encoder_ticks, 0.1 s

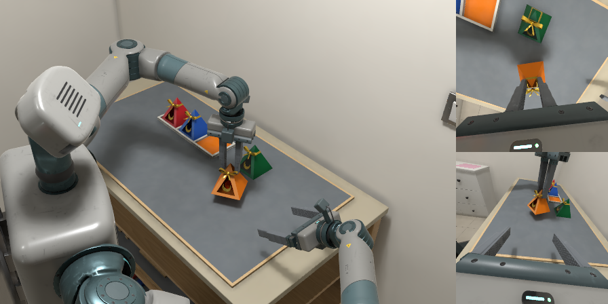R joints 69 26 -82 85 -52 52 -71, 584 88 105, -26 85 -47, 96 29 0, 116. L joints 90 58 -91 115 -91 89 106, 541 320 129, 0 0 -100, 75 -66 0, 31. Torso joints 685. Base. Camera 39 -761 1115, 33 72 -61, 91 -40 2
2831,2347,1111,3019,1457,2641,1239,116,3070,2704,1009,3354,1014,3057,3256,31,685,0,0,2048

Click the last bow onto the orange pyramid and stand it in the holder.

2830,2346,1111,3017,1457,2642,1238,116,3073,2779,1017,3330,1018,3066,3077,21,686,0,0,2048
